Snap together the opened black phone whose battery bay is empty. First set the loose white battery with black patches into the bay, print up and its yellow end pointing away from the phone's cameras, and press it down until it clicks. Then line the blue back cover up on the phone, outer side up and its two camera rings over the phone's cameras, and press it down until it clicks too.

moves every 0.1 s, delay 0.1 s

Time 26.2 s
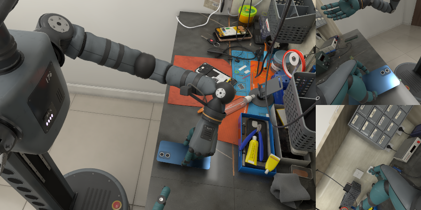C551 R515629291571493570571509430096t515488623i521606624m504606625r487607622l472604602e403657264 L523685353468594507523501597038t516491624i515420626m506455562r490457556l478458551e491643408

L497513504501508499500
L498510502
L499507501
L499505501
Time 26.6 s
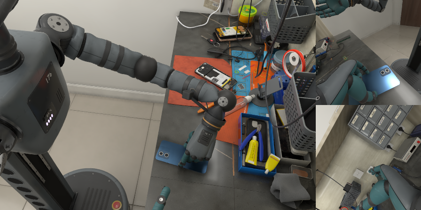C551 R515629291571493571571509430096t515488623i521606624m504606625r487607622l472604602e403657264 L522690355470595511533500594038t516491624i515420626m506455562r490457556l478458551e492643403

hold
L499501501500500500500
hold
hold
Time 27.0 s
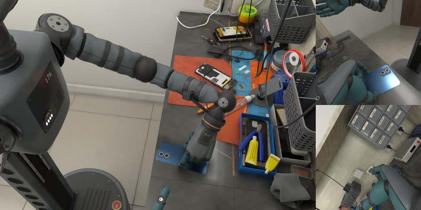C551 R515629291571493571571509430096t515488623i521606624m504606625r487607622l472604602e403657264 L522691355469595511533500594038t516491624i515421626m506455562r490457556l478458551e492643403

hold
L499500501t500486500i501512499m500500503r500501502l500501501
Lt499501501i500496501m500501506r500501504l501502505
Lt499511500i499484500m500503509r500503507l500501506
L498501501t499513499i499482499m500501508r500502508l501502507
L498501501t499513499i499482498m500500506
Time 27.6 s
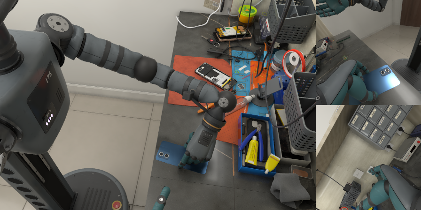C551 R515629291571493571571509430096t515488623i521606624m504606625r487607622l472604602e403657264 L522691354469595511533500594046t515496625i515412627m506458570r490459561l478460556e492642403

L499499501t500505499i500489498r500500502
L499497501t500501500i500497500r500500501l500500501
L498493501i500503500
L498489501i500505501
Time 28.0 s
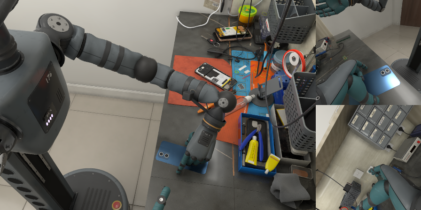C551 R515629290571493571571509430096t515488623i521606624m504606625r487607622l472604602e403657264 L522690354469595511533500594061t515503624i515399625m506457574r490460565l479461559e492643403

L499485501
L499483501
L499489501
hold
